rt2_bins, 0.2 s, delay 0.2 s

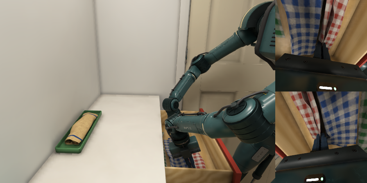R 344 -156 677, -37 -2 -93, 93 1 -37, 3. L 335 23 674, -38 -1 -93, -93 -3 38, 3. Base. Camera 481 665 1208, 11 -94 -32, -99 -11 0

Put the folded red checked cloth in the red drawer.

0 128 127 128 128 128 128 205 128 128 128 128 128 128 205 128 128 128
